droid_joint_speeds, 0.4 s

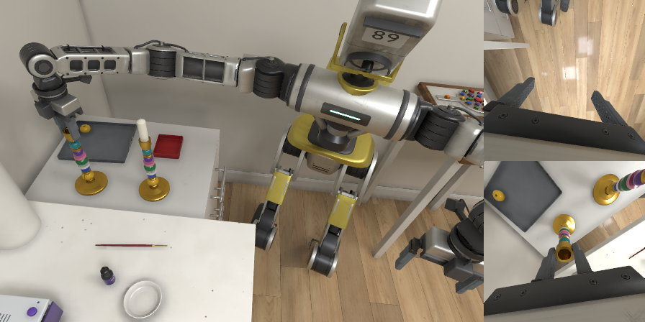R joints 87 78 -66 51 76 -106 -21, 367 -658 222, 0 1 -100, 12 99 1, 31. L joints 104 65 -91 118 101 -97 54, 373 265 218, 0 0 -100, 0 100 0, 110. Torso joints 258. Base. Camera 789 -37 819, -65 -21 -73, -38 92 8

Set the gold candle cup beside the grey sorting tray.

[0.09, 0.04, 0.04, 0.06, -0.05, -0.13, -0.21, 0.82, 0.00, 0.00, 0.00, 0.00, 0.00, 0.00, 0.00, 0.00, 0.000, 0.000, 0.000, 0.000]
